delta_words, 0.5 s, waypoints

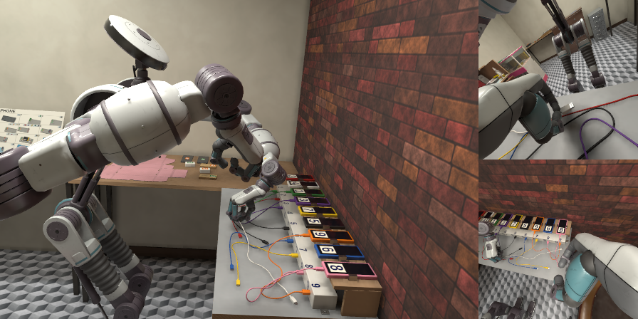R -7 289 875, -36 80 48, 90 43 -3, 9, tips 24 37 133, 26 79 135, 8 54 93. L 40 672 1381, -9 100 -4, 89 10 44, 0, tips 24 -48 134, 28 -65 136, 9 -54 80. Base. Camera 707, 2 28 96, 100 -6 0

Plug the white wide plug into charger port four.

R away 1 tipaway 0t500499500i500500500m500500500 L left 25 up 4 away 92 cw 13 tipright 1t504476484i505523483m500498498 B500500500
